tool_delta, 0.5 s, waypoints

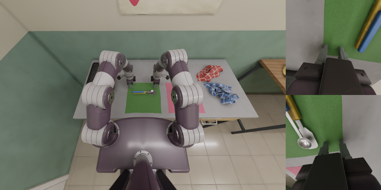R 114 743 497, 0 100 1, 0 -1 100, 38. L -107 745 497, 0 100 0, 0 0 -100, 37. Base. Head 0 62. Camera 1562, 0 88 47, 100 0 0

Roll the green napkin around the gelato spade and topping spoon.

R499500506500500500500 L501500505500500500500 B500500500
